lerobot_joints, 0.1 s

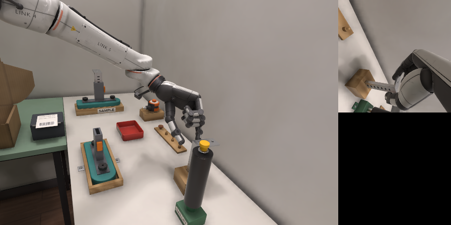R joints -2 29 88 -83 67 23, 713 -189 169, -27 -67 -69, 93 -36 -1, 24, tips 21 35 177, 21 98 178, 9 61 105, -14 57 94, -30 56 85. Torso joints 378. Base. Camera 252 -506 494, 68 62 -40, 70 -71 10
{"j1.pos": -1.6, "j2.pos": 29.2, "j3.pos": 87.5, "j4.pos": -83.4, "j5.pos": 66.9, "j6.pos": 23.2, "grip.pos": 17, "thumb_x.pos": 21.2, "thumb_y.pos": 34.7, "thumb_z.pos": 176.7, "index_x.pos": 21.5, "index_y.pos": 97.9, "index_z.pos": 178.4, "middle_x.pos": 9.3, "middle_y.pos": 61.3, "middle_z.pos": 104.9, "ring_x.pos": -13.8, "ring_y.pos": 57.2, "ring_z.pos": 93.8, "little_x.pos": -30.1, "little_y.pos": 55.6, "little_z.pos": 84.6, "t1.pos": 377.9, "forward.pos": 0.0, "left.pos": 0.0, "turn_left.pos": 0.0}

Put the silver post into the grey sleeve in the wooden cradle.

{"j1.pos": -0.4, "j2.pos": 29.6, "j3.pos": 88.9, "j4.pos": -84.1, "j5.pos": 64.8, "j6.pos": 25.4, "grip.pos": 12, "thumb_x.pos": 21.2, "thumb_y.pos": 39.7, "thumb_z.pos": 176.7, "index_x.pos": 21.5, "index_y.pos": 91.9, "index_z.pos": 178.4, "middle_x.pos": 9.2, "middle_y.pos": 60.8, "middle_z.pos": 104.4, "ring_x.pos": -13.8, "ring_y.pos": 56.6, "ring_z.pos": 93.4, "little_x.pos": -29.7, "little_y.pos": 55.6, "little_z.pos": 84.7, "t1.pos": 377.9, "forward.pos": 0.0, "left.pos": -0.1, "turn_left.pos": 0.0}
